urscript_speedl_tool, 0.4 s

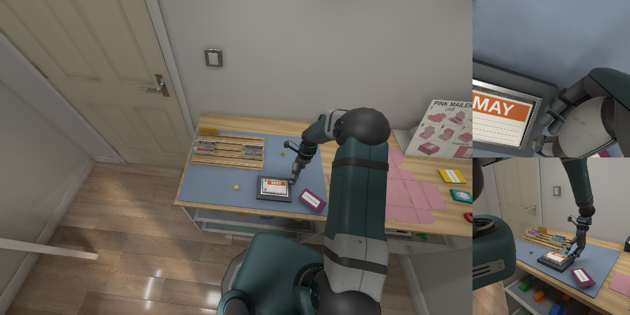R 260 798 378, -36 55 -75, 37 82 43, 13, tips 16 33 124, 21 61 125, 4 61 126. Base. Head 26 57. Camera 875, 0 84 54, 100 0 0

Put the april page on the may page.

speedl(in_tool([0.061, -0.046, -0.099, -0.54, 0.08, -0.20]), a=5)
rq_move(214)
set_thumb([0.000, -0.003, 0.000])
set_index([0.000, 0.002, 0.001])
set_middle([0.000, 0.000, 0.000])
set_base([0.000, 0.000, 0.000])
set_head([0.00, 0.00])
